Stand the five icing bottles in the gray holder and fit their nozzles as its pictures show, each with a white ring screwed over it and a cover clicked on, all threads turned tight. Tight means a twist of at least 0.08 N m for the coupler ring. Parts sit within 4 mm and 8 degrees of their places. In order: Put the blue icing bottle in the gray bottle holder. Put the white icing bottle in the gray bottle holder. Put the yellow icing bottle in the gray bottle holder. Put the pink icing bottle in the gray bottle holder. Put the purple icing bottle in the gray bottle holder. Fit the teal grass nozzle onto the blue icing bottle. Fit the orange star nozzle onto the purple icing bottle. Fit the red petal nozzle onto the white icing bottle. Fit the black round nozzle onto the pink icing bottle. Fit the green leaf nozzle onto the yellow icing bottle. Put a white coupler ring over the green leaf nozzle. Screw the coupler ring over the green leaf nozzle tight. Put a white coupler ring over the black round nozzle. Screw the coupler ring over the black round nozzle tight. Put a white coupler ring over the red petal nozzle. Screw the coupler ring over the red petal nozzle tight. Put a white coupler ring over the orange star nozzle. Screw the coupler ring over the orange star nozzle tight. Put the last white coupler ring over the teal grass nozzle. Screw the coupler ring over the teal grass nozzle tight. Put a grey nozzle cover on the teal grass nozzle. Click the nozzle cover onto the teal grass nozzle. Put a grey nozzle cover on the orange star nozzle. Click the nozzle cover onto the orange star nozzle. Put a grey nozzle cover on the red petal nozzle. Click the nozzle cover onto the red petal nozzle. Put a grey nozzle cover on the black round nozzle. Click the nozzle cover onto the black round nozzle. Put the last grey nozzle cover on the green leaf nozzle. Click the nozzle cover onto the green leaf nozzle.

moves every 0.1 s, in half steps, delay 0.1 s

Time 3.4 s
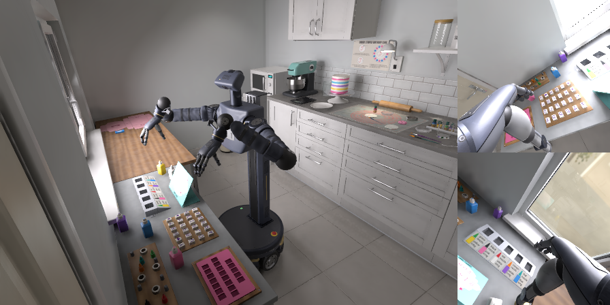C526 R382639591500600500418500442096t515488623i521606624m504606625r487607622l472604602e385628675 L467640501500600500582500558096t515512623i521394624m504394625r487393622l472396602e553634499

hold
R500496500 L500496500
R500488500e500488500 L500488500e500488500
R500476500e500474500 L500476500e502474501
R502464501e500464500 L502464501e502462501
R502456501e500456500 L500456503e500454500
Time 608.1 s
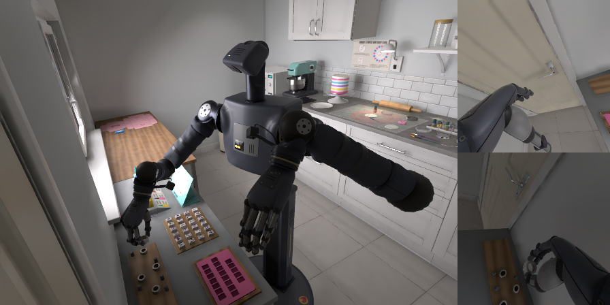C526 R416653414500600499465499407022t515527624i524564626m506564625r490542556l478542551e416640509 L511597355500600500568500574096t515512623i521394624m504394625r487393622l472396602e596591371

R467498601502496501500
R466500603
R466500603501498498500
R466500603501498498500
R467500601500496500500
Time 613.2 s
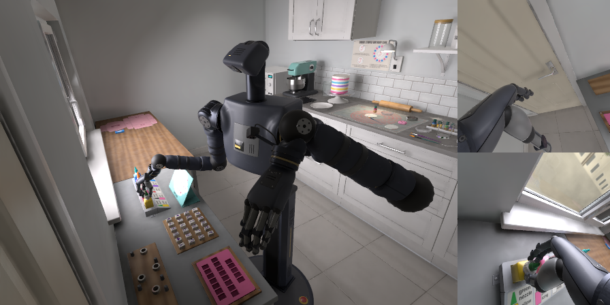C526 R378689528500600499405500531022t515527624i524563626m506564625r490542556l478542551e474662551 L511597355500600500568500574096t515512623i521394624m504394625r487393622l472396602e596591371

R499502502502610501500
R500502500503610499500e437510390
R500502500501612498500
R497502501501610498500e431486378
R497500501500604500500e434472360
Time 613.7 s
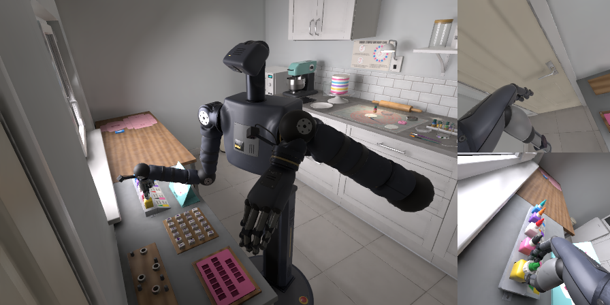C526 R378689529499600500479500598022t515526624i524563625m506564625r490542556l478542551e458666524 L511597355500600500568500574096t515512623i521394624m504394625r487393622l472396602e596591371

R500502500501592498500e439456364
R503502497501556498500
R502502496501520498500e485486469
hold
hold
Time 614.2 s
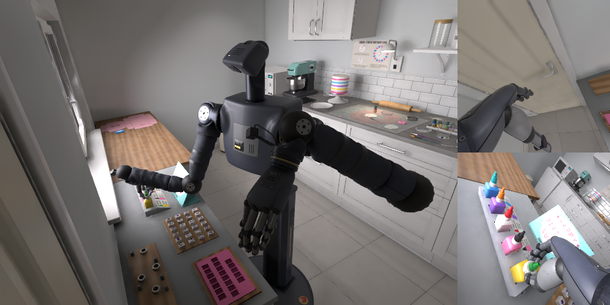C526 R378689529500600500542500591022t515526624i524563625m506564625r490542556l478542551e446659498 L511597355500600500568500574096t515512623i521394624m504394625r487393622l472396602e596591371

hold
Rt502512497i499494498m500495498r500501500
R500502500500498500500t501505499i499498499m500498499e503496488
R500502500500492500500t500499500i500501500m500501500r500499500e507496483
R501502498500482500500t500498500i500502500m500502500r500499500e517504490
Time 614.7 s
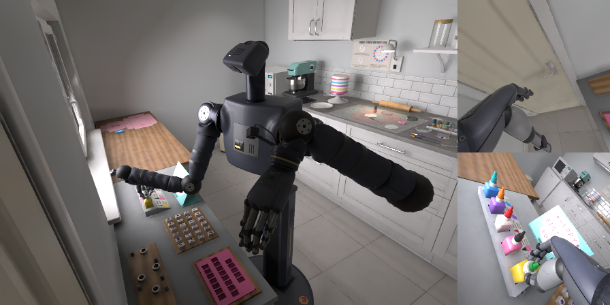C526 R378689529500600500542500591023t515526624i524563625m506564625r490543556l478542551e446658497 L511597356500600500568500574096t515512623i521394624m504394625r487393622l472396602e596591371

R500500500500448500500t500497500i500503500m500503500
R500500500500414500500t500496500i500504500m500504500e572538551
R502500501500398500500t500495500i500507500m500507500r500499504l500499501
R504500502500394500500t500498500i500505500m500505500l501497503e583532584
R499500502499392502500r500499507l501498506e575524618
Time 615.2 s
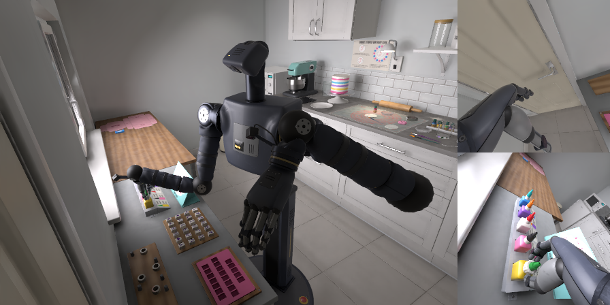C526 R378690528501600500484500599033t515521625i524569626m506569625r490541557l478542551e460664505 L511597355500600500568500574096t515512623i521394624m504394625r487393622l472396602e596591371

R497498503499392502500t500501500l500499504e556506677
R499498502499390502500t500501500r500500504l500500502e536478718
R502502501498390499500l500500502
R502502501496392498500r500500502
R500498500497392501500r500500502
